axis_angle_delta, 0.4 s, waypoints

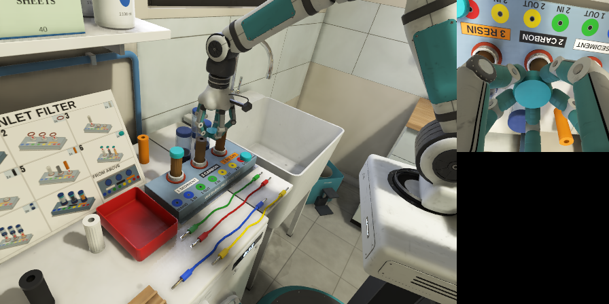R 601 -89 178, 0 0 -100, 89 45 0, 36, tips 0 -26 146, 24 -8 146, 15 21 146, -15 21 146, -25 -8 146. Base. Camera 351 577 599, 23 -79 -57, -92 -36 14

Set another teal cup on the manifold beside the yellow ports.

position: -6.4 -1.5 -2.0; rotation: -0.64 0.77 -0.03 0.4; gripper: 2.1; thumb: 0.0 1.8 -1.0; index: -2.4 0.7 -1.4; middle: -1.5 -2.2 -1.6; ring: 1.5 -2.2 -1.5; little: 2.6 0.6 -1.5
base: 0.0 0.0 0.0
